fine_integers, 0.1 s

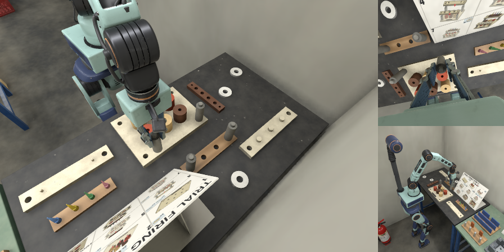R 499 -126 156, 1 0 -100, -5 -100 0, 29. Base. Camera 751 -252 628, -38 39 -84, 69 73 3
49940,-12612,15608,-31407,709,-135,2871,0,0,0

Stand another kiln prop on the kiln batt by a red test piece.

47475,-15299,13210,-31400,839,-132,0,-19,-10,0
